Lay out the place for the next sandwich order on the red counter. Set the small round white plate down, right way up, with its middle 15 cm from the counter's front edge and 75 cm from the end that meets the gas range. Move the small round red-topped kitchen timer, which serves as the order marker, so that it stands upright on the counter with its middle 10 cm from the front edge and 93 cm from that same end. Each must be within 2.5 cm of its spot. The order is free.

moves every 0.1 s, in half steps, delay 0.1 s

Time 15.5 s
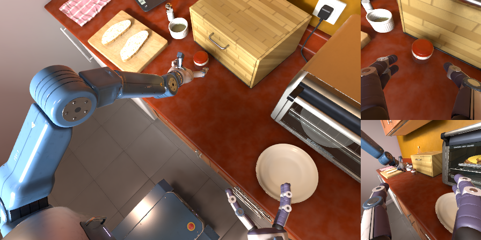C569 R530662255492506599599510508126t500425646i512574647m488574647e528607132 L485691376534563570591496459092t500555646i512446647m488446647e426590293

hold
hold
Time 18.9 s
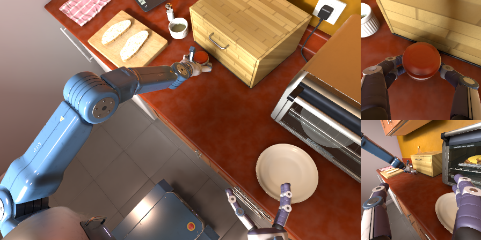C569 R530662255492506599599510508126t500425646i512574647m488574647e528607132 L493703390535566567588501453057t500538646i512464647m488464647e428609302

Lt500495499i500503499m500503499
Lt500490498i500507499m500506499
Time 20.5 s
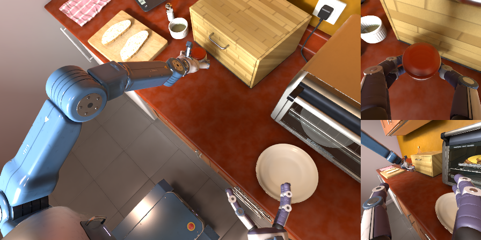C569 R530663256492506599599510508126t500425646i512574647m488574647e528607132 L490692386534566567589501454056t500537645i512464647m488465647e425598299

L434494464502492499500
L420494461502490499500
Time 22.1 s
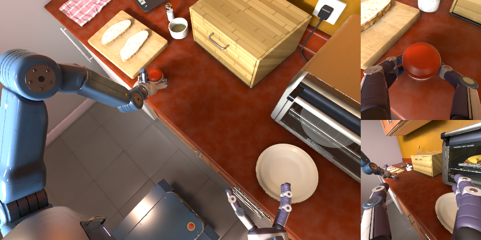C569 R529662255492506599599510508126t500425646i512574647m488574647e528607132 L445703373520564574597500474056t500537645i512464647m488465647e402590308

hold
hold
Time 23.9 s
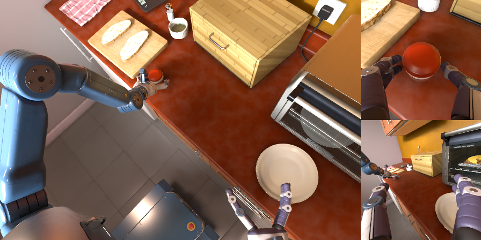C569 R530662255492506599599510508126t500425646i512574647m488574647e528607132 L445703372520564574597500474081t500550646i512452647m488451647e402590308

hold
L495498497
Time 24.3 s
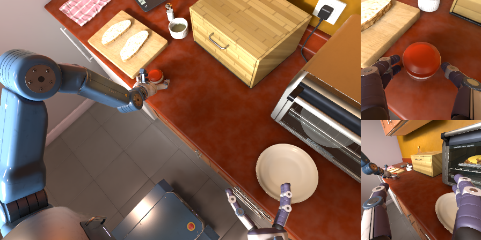C569 R530663255492506599599510508126t500425646i512574647m488574647e528607132 L444702371520564574597500474082t500550646i512451647m488451647e402589308

L481472461
L478462453
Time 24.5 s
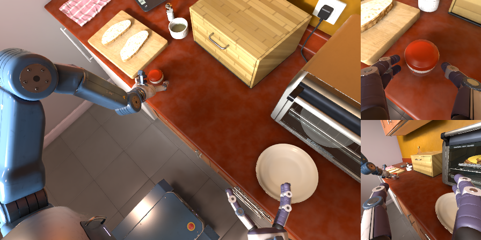C569 R530663255492506599599510508126t500425646i512574647m488574647e528607132 L443700367520564574597500474082t500550646i512451647m488451647e400586306

L474450464
L470442484
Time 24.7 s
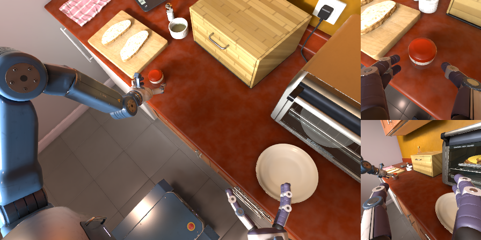C569 R530662255492506599599510508126t500425646i512574647m488574647e528607132 L442696363520564574596500474082t500550646i512451647m488451647e399584305

L466450506
L465464520
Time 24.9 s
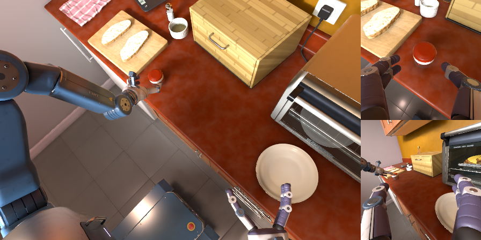C569 R530663255491506599599510508126t500425646i512574647m488574647e528607132 L439690363520564574596500474082t500550646i512451647m488451647e392580303

L469476525
L476484521
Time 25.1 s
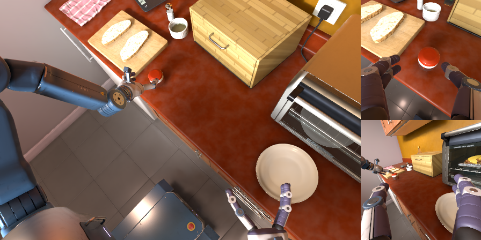C569 R529662255491506599599510508126t500425646i512574647m488574647e528607132 L436687365520564574596500474082t500550646i512451647m488451647e382579304

L484490512
hold
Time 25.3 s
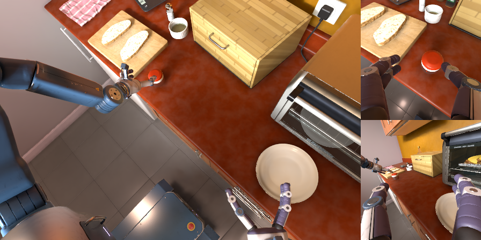C569 R529662255492506599599510508126t500425646i512574647m488574647e528607132 L434686367520565574596500474082t500550646i512451647m488451647e375581306

hold
hold
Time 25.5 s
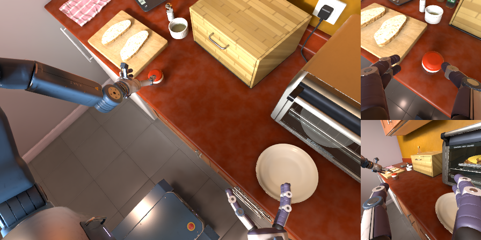C569 R530662255492506599599510508126t500425646i512574647m488574647e528607132 L434685367520564574597500474082t500550646i512451647m488451647e375581306

R507502486498498491500t500505500i500494500m500494500
R516510488497494479500t500512500i500488500m500488500
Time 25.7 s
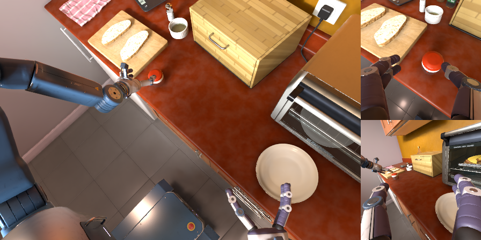C569 R530663255491506599599508509126t500426646i512572647m488572647e528606133 L434685367520564574597500474082t500550646i512451647m488451647e375581306

R525518486495490467500i500489500m500489500
R529522485490488458500t500510499i500490499m500490499
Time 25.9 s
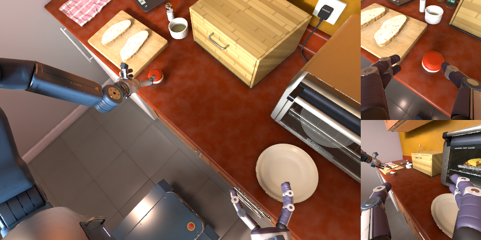C569 R533665256488509599599496513111t500435646i512563647m488563647e529604136 L434685367520564574597500474082t500550646i512451647m488451647e375581306

R535524482488484450500t500507500i500489500m500489500 L493498498
R541526480488480444500t500506500i500489500m500489500
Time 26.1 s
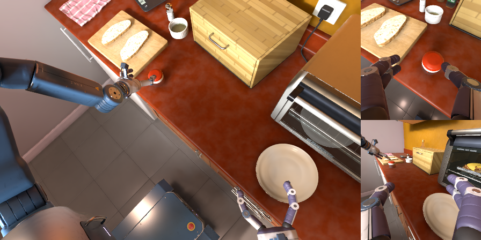C569 R536669255484515598596478519101t500440646i512558647m488558647e529602138 L434686367520564574597500474082t500550646i512451647m488451647e375581306

R542528482487478442500t500506500i500488500m500488500
R541526483485480444500t500506500i500489500m500489500
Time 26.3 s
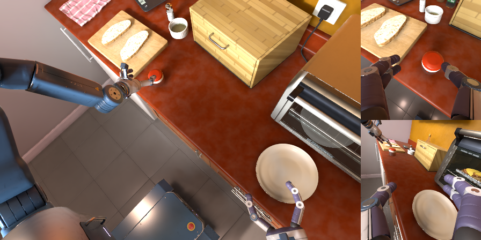C569 R540671254481521596589463526093t500442646i512552647m488552647e529601140 L434685367520564574597500474082t500550646i512451647m488451647e375581306

R542524482484478445500t500507500i500489500m500489500
R542522482482478446500t500508500i500488500m500488500
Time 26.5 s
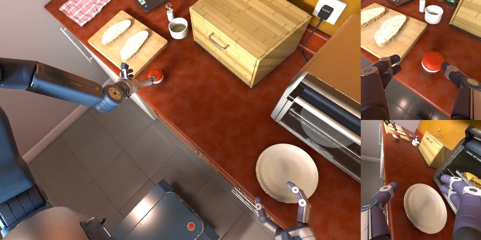C569 R545675254479531593577446535083t500446646i512546647m488546647e529599144 L434686367520564574597500474082t500550646i512451647m488451647e375581306

R544524480481476445500t500509500i500488500m500488500
R541526477482474446500t500509500i500488500m500488500
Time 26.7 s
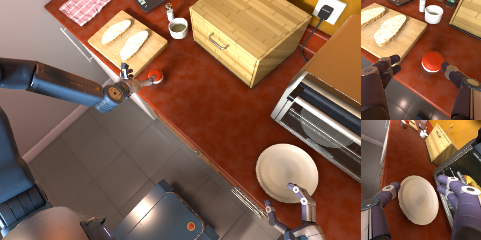C569 R551679252478543587556432548068t500452646i512537647m488537647e529596149 L434686367520564574597500474082t500550646i512451647m488451647e375581306

R541528474482472446500t500509500i500495500m500495500
R542528472481472448500t500509500i500495500m500495500
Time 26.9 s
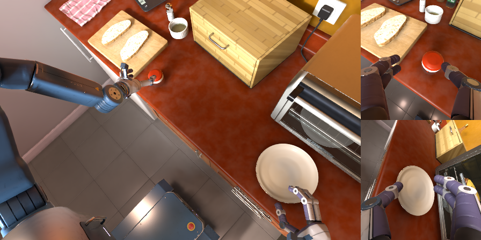C569 R554682251478551583541427555059t500456646i512532647m488532647e529595151 L434686367520564574597500474082t500550646i512451647m488451647e375581306

R542526469481472451500t500511500i500496500m500496500
R539526469482472458500t500508500i500499500m500499500
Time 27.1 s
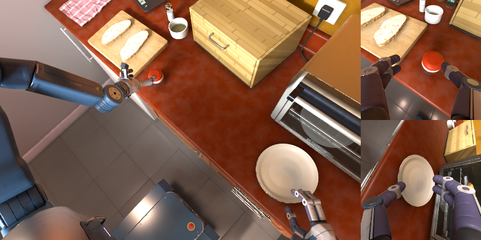C569 R560686248480562576514425565050t500463646i512530647m488530647e529594155 L434686367520564574597500474082t500550646i512451647m488451647e375581306

R536526477483476462500t500507499i500493499m500493499
R528526486486482469500t500505500i500499500m500499500
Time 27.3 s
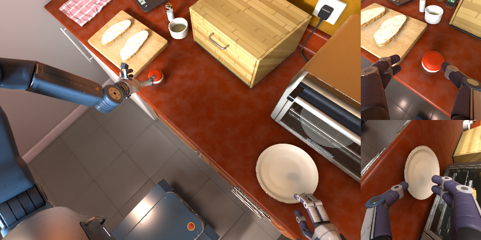C569 R565689246483570570496429570044t500467646i512529647m488529647e529593158 L434685367520564574597500474082t500550646i512451647m488451647e375581306

R517526495491488481500t500507499i500494499m500494499
R507522502494494490500t500502500i500501500m500501500
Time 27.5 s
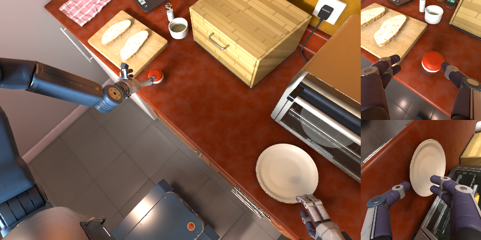C569 R567693246485573566487432572038t500471645i512526647m488526647e530594162 L434686367520564574597500474082t500550646i512451647m488451647e375581306

hold
R498500494
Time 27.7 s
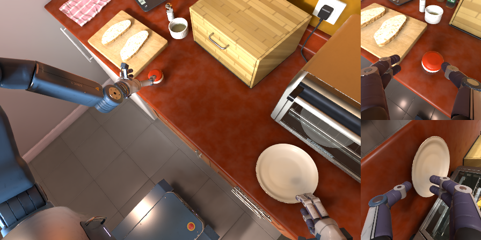C569 R567695247485574565485433573037t500472645i512526646m488526646e530594165 L434686367520564574597500474082t500550646i512451647m488451647e375581306

R498496491i500502500m500502500
hold
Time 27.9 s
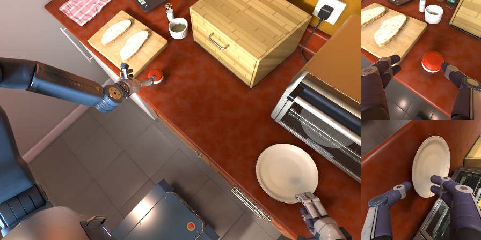C569 R567695247485574565485433573038t500471645i512527646m488527646e530594165 L434686367520564574597500474082t500550646i512451647m488451647e375581306

hold
hold
